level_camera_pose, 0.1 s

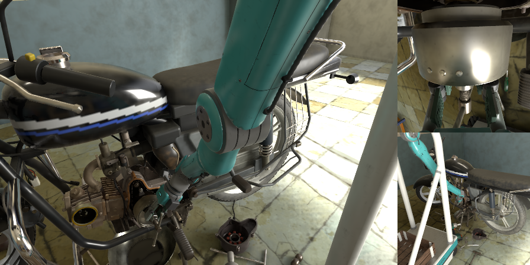R -197 660 588, -61 79 -8, 71 58 40, 29. Camera 1039, -3 49 87, 100 5 0
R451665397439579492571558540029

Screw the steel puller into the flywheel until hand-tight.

R451665397441580493572557541041
